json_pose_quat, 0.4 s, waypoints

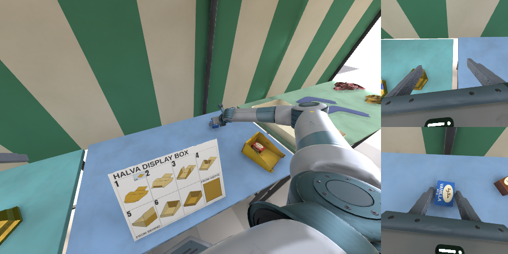R 713 -553 22, 62 -14 -77, -22 -97 0, 64. L 584 403 313, 64 7 -76, 11 -99 0, 128. Base. Head -27 42. Camera 129 -39 666, 66 -34 -67, -46 -89 0
{"right": {"position": [0.713, -0.553, 0.022], "rotation": [0.036, 0.935, -0.107, 0.337], "gripper": 0.064}, "left": {"position": [0.584, 0.403, 0.313], "rotation": [0.019, -0.938, -0.049, -0.343], "gripper": 0.128}, "base": [0.000, 0.000, 0.000], "head": [-0.479, 0.730]}

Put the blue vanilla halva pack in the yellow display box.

{"right": {"position": [0.713, -0.553, 0.019], "rotation": [0.037, 0.934, -0.106, 0.339]}, "left": {"position": [0.584, 0.404, 0.313]}}
